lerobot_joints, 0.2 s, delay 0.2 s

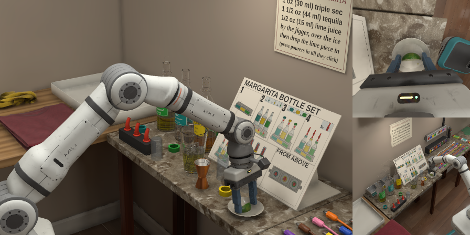R joints -3 42 82 -11 53 -104, 700 -2 22, 7 -15 -99, -92 -39 0, 56. Torso joints 398. Base. Camera 23 -1228 865, 33 86 -38, 93 -36 0
{"j1.pos": -2.9, "j2.pos": 42.4, "j3.pos": 81.6, "j4.pos": -11.1, "j5.pos": 53.2, "j6.pos": -103.6, "grip.pos": 51, "t1.pos": 397.7, "forward.pos": 0.0, "left.pos": 0.0, "turn_left.pos": 0.0}

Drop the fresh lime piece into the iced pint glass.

{"j1.pos": -3.0, "j2.pos": 42.6, "j3.pos": 81.8, "j4.pos": -11.4, "j5.pos": 52.7, "j6.pos": -103.3, "grip.pos": 46, "t1.pos": 397.6, "forward.pos": 0.0, "left.pos": 0.0, "turn_left.pos": 0.0}
